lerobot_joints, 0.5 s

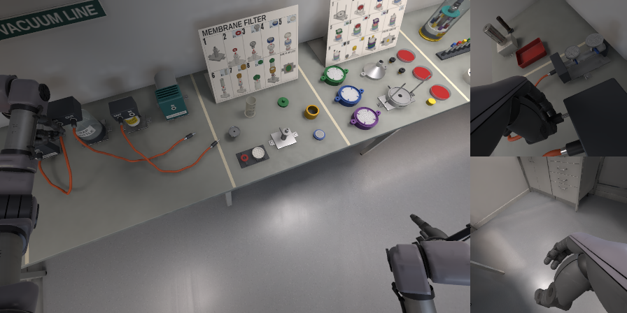R joints -16 37 129 2 -96 152, 395 -468 206, 70 3 -71, -39 -82 -41, 45, tips 15 17 124, 23 77 126, 5 77 125, -11 40 66, -27 38 59. L joints 25 50 65 32 -102 115, 426 688 181, 30 -27 -91, 65 -65 40, 8, tips 13 -34 124, 21 -57 126, 5 -58 125, -12 -42 56, -28 -39 51. Torso joints 538. Base. Camera 217 14 827, 38 9 -92, 24 -97 0
{"right_j1.pos": -16.5, "right_j2.pos": 37.2, "right_j3.pos": 129.0, "right_j4.pos": 2.3, "right_j5.pos": -95.9, "right_j6.pos": 152.1, "right_grip.pos": 47, "right_thumb_x.pos": 15.2, "right_thumb_y.pos": 16.8, "right_thumb_z.pos": 124.2, "right_index_x.pos": 23.2, "right_index_y.pos": 77.4, "right_index_z.pos": 125.6, "right_middle_x.pos": 5.0, "right_middle_y.pos": 77.0, "right_middle_z.pos": 125.3, "right_ring_x.pos": -11.3, "right_ring_y.pos": 40.3, "right_ring_z.pos": 65.8, "right_little_x.pos": -27.1, "right_little_y.pos": 37.8, "right_little_z.pos": 59.1, "left_j1.pos": 24.6, "left_j2.pos": 49.5, "left_j3.pos": 65.0, "left_j4.pos": 31.7, "left_j5.pos": -101.9, "left_j6.pos": 114.6, "left_grip.pos": 9, "left_thumb_x.pos": 12.7, "left_thumb_y.pos": -34.4, "left_thumb_z.pos": 124.1, "left_index_x.pos": 21.3, "left_index_y.pos": -57.5, "left_index_z.pos": 126.3, "left_middle_x.pos": 5.0, "left_middle_y.pos": -57.9, "left_middle_z.pos": 125.1, "left_ring_x.pos": -11.7, "left_ring_y.pos": -42.0, "left_ring_z.pos": 56.3, "left_little_x.pos": -27.5, "left_little_y.pos": -39.1, "left_little_z.pos": 51.2, "t1.pos": 537.9, "forward.pos": 0.0, "left.pos": 0.0, "turn_left.pos": 0.0}

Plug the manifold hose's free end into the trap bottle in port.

{"right_j1.pos": -16.3, "right_j2.pos": 36.9, "right_j3.pos": 128.9, "right_j4.pos": 2.2, "right_j5.pos": -96.0, "right_j6.pos": 151.9, "right_grip.pos": 47, "right_thumb_x.pos": 15.1, "right_thumb_y.pos": 16.3, "right_thumb_z.pos": 124.4, "right_index_x.pos": 23.7, "right_index_y.pos": 77.5, "right_index_z.pos": 125.4, "right_middle_x.pos": 5.0, "right_middle_y.pos": 77.6, "right_middle_z.pos": 125.3, "right_ring_x.pos": -11.5, "right_ring_y.pos": 40.3, "right_ring_z.pos": 65.9, "right_little_x.pos": -27.4, "right_little_y.pos": 37.7, "right_little_z.pos": 59.2, "left_j1.pos": 27.5, "left_j2.pos": 48.3, "left_j3.pos": 61.6, "left_j4.pos": 29.0, "left_j5.pos": -101.3, "left_j6.pos": 112.7, "left_grip.pos": 0, "left_thumb_x.pos": 18.8, "left_thumb_y.pos": -63.9, "left_thumb_z.pos": 111.2, "left_index_x.pos": 19.4, "left_index_y.pos": -39.6, "left_index_z.pos": 119.0, "left_middle_x.pos": 5.0, "left_middle_y.pos": -43.7, "left_middle_z.pos": 117.9, "left_ring_x.pos": -11.5, "left_ring_y.pos": -41.7, "left_ring_z.pos": 56.5, "left_little_x.pos": -27.2, "left_little_y.pos": -38.8, "left_little_z.pos": 52.0, "t1.pos": 537.9, "forward.pos": 0.0, "left.pos": 0.1, "turn_left.pos": 0.0}
